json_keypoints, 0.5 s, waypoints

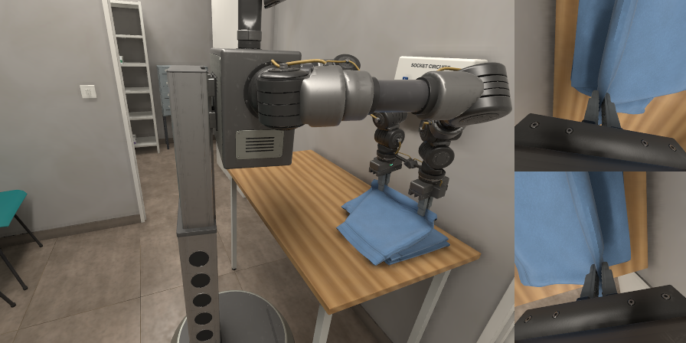R 611 -166 930, 15 2 -99, 98 16 15, 7. L 586 10 930, 16 3 -99, -98 -15 -16, 7. Base. Camera -102 -771 1397, 21 88 -41, 97 -22 3
{"right": {"points": [592.3, -168.5, 1048.7, 597.4, -168.2, 928.1, 624.0, -164.0, 932.3]}, "left": {"points": [567.7, 6.4, 1048.4, 573.2, 7.6, 927.7, 599.7, 11.7, 932.1]}, "base": [0.0, 0.0, 0.000]}

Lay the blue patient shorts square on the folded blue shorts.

{"right": {"points": [620.6, -164.1, 1021.1, 627.1, -163.4, 900.5, 652.8, -159.3, 904.8]}, "left": {"points": [595.7, 11.4, 1020.1, 603.2, 12.6, 899.7, 627.5, 16.3, 903.9]}}
